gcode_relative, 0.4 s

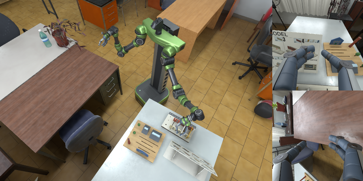R 483 -468 1158, 70 -9 -71, -69 -32 -65, 60, tips 0 -39 145, 12 38 146, -12 38 146. L 501 831 1051, 80 27 -54, 32 -95 -1, 18, tips 0 18 145, 12 -17 146, -12 -17 146. Base. Camera 1052 944 2386, -33 -44 -84, -79 62 -1

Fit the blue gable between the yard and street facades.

T1 G91 G1 X0.7 Y-0.3 Z-0.4 A0.0 B0.0 C0.0 S60.0
T2 G91 G1 X0.6 Y-0.3 Z-0.1 A0.0 B0.0 C0.0 S18.0
M100 (base) 106.4 -0.7 -5.0
